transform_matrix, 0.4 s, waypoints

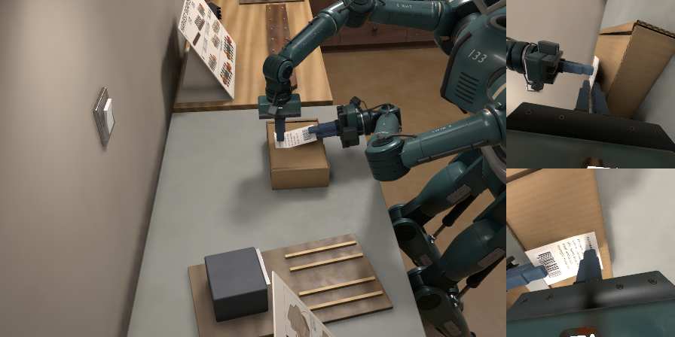R 570 -38 77, -1 0 -100, 100 1 -1, 0. L 480 -39 84, 99 3 -14, -14 -1 -99, 6. Base. Camera 606 1173 927, 3 -78 -62, -100 0 -5
right matrix: -0.015 1.000 -0.012 0.570 1.000 0.015 0.003 -0.038 0.003 -0.012 -1.000 0.077; gripper: 0.000
left matrix: 0.035 -0.143 0.989 0.480 -0.999 -0.005 0.035 -0.039 0.000 -0.990 -0.143 0.084; gripper: 0.006
base: 0.000 0.000 0.000

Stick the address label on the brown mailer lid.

right matrix: -0.016 1.000 -0.017 0.570 1.000 0.016 0.003 -0.038 0.003 -0.017 -1.000 0.070
left matrix: 0.035 -0.144 0.989 0.463 -0.999 -0.006 0.035 -0.038 0.001 -0.990 -0.145 0.088; gripper: 0.012
